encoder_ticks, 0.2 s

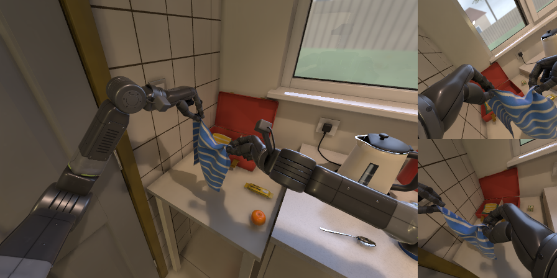R joints 76 28 -73 110 28 -56 124, 537 66 1124, 25 83 -50, 97 -25 6, 0, tips 17 44 122, 24 56 125, 5 52 123, -10 43 56, -22 42 51. L joints 63 38 -23 103 62 -70 11, 572 176 1218, 43 -35 -83, -73 40 -55, 0, tips 15 -36 125, 25 -50 126, 8 -49 126, -10 -43 56, -22 -42 51. Torso joints 324. Base. Head 14 30. Camera 91 23 1438, 83 21 -52, 24 -97 0
2918,2370,1220,3296,2370,1406,3454,0,17,44,122,24,56,125,5,52,123,-10,43,56,-22,42,51,2762,2477,1792,3219,2751,1253,2171,0,15,-36,125,25,-50,126,8,-49,126,-10,-43,56,-22,-42,51,324,0,0,2048,2206,2393

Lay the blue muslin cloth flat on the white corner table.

2885,2344,1228,3294,2308,1374,3514,0,16,54,118,22,50,122,6,49,121,-10,44,56,-21,41,51,2761,2479,1787,3239,2717,1260,2184,0,17,-58,117,21,-40,122,5,-38,121,-10,-43,56,-21,-41,52,324,0,0,2048,2207,2393
